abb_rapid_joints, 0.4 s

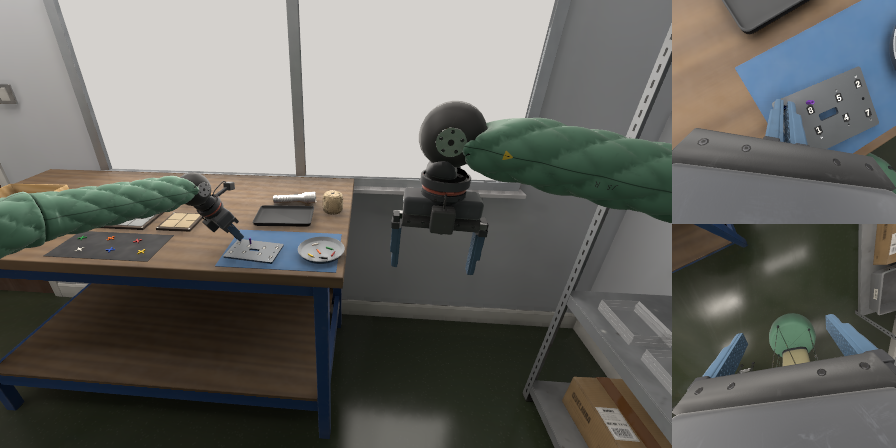R joints 96 36 -81 118 -81 99 -98, 639 -49 230, 0 0 -100, 0 -100 0, 110. L joints 90 55 -100 75 103 -51 -21, 978 482 29, 40 -29 -87, -58 -81 0, 4. Torso joints 615. Camera 153 20 550, 87 17 -47, 19 -98 0
T_ROB_R: MoveAbsJ [95.6,36.4,-81.1,117.6,-80.7,98.6,-97.8], vmax, fine, tool0;
T_ROB_R: g_MoveTo 110.0;
T_ROB_L: MoveAbsJ [89.9,55.3,-100.4,74.8,102.7,-51.3,-20.7], vmax, fine, tool0;
T_ROB_L: g_MoveTo 4.2;
Set_torso [615.3];

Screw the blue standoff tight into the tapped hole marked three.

T_ROB_R: MoveAbsJ [95.5,36.5,-81.1,117.6,-80.8,98.6,-97.9], vmax, fine, tool0;
T_ROB_L: MoveAbsJ [79.6,49.5,-81.8,59.7,111.3,-74.0,-68.2], vmax, fine, tool0;
T_ROB_L: g_MoveTo 0.3;
Set_torso [616.6];
